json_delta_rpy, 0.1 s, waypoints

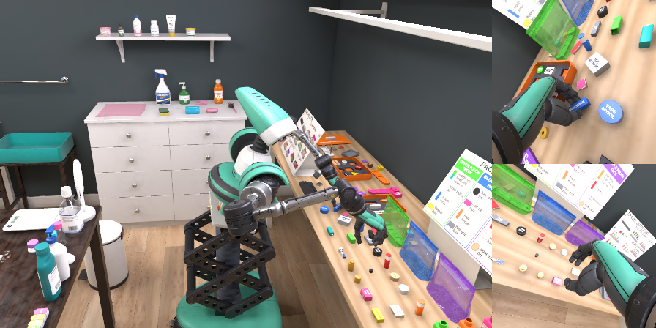R 387 -503 201, -1 1 -100, 99 -14 -1, 35, tips 15 21 124, 24 72 126, 6 72 126, -10 40 66, -21 40 59. L 493 16 20, 1 0 -100, -73 68 -1, 14, tips 15 -32 125, 24 -61 126, 7 -61 126, -10 -40 66, -21 -39 60. Base. Camera -160 -1494 953, 13 90 -42, 99 -13 2

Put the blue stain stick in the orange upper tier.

{"right": {"position": {"x": 0.5, "y": 0.7, "z": -0.1}, "rotation": {"roll": 0.2, "pitch": -0.1, "yaw": 0.1}, "grip": 0.36, "thumb": {"thumb_x": -0.1, "thumb_y": 0.1, "thumb_z": 0.0}, "index": {"index_x": 0.7, "index_y": -0.1, "index_z": 0.0}, "ring": {"ring_x": 0.0, "ring_y": 0.2, "ring_z": -0.4}, "little": {"little_x": -0.6, "little_y": 0.0, "little_z": 0.2}}, "left": {"position": {"x": 0.0, "y": 0.0, "z": -0.4}, "grip": 0.00, "thumb": {"thumb_x": 1.0, "thumb_y": -16.0, "thumb_z": -5.0}, "index": {"index_x": -1.0, "index_y": 7.0, "index_z": -2.0}, "middle": {"middle_x": -1.0, "middle_y": 7.0, "middle_z": -3.0}, "ring": {"ring_x": 0.0, "ring_y": 0.0, "ring_z": -2.9}, "little": {"little_x": 0.0, "little_y": 0.0, "little_z": -3.0}}, "base": {"forward": -0.1, "left": 0.4, "turn_left": 0.0}}
